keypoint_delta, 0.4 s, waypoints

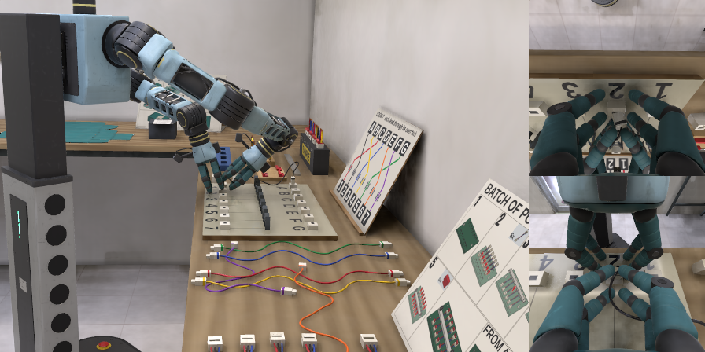R -92 458 1800, -72 69 -4, -7 -2 100, 3, tips 19 -10 131, 19 10 131, -19 10 131, -19 -10 131. L -133 470 1793, 32 95 2, -8 0 100, 30, tips 18 23 131, 19 -23 131, -19 -22 131, -19 23 131. Base. Camera 509, 1 24 97, 100 -3 0

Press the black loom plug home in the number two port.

R498503497505504491505505500t500500500i500502503m500499500r500501500 L502499500500500504501500496t500500500i500500500m500500500r500500500
